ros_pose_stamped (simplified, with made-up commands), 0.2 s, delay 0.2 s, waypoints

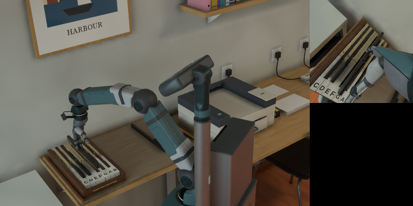R 591 3 137, -53 29 -80, 70 -39 -60, 96, tips 15 -36 106, 23 130 107, 3 130 108. Base. Camera -565 1290 1233, 46 -76 -47, -87 -49 -5
pose: {position: {x: 0.5915, y: 0.0031, z: 0.1373}, orientation: {x: -0.817, y: -0.482, z: 0.161, w: 0.273}}
gripper: {position: 0.0960}
thumb: {thumb_x: 0.0151, thumb_y: -0.0364, thumb_z: 0.1059}
index: {index_x: 0.0229, index_y: 0.1300, index_z: 0.1067}
middle: {middle_x: 0.0026, middle_y: 0.1304, middle_z: 0.1077}
base: {forward: 0.0000, left: 0.0000, turn_left: 0.000}

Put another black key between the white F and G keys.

pose: {position: {x: 0.5908, y: 0.0010, z: 0.1330}, orientation: {x: -0.819, y: -0.488, z: 0.147, w: 0.263}}
thumb: {thumb_x: 0.0154, thumb_y: -0.0364, thumb_z: 0.1057}
index: {index_x: 0.0074, index_y: 0.1279, index_z: 0.1058}
middle: {middle_x: 0.0180, middle_y: 0.1284, middle_z: 0.1078}
base: {forward: 0.0000, left: 0.0000, turn_left: -0.001}
